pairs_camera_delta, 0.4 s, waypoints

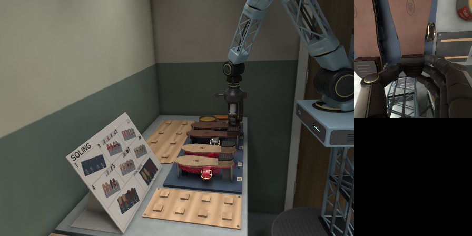R 307 7 1415, 9 93 37, 33 -38 87, 48, tips 0 -36 176, 30 34 178, 0 35 179, -30 22 176. Camera 604, -6 -94 -33

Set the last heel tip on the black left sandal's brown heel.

position x=+1 y=+2 z=+1 rotation rx=+0.0 ry=+0.0 rz=-0.1 grip=+2 thumb thumb_x=+0 thumb_y=-1 thumb_z=+0 index index_x=+0 index_y=+1 index_z=+0 middle middle_x=+0 middle_y=+1 middle_z=+0 ring ring_x=+0 ring_y=+1 ring_z=+0
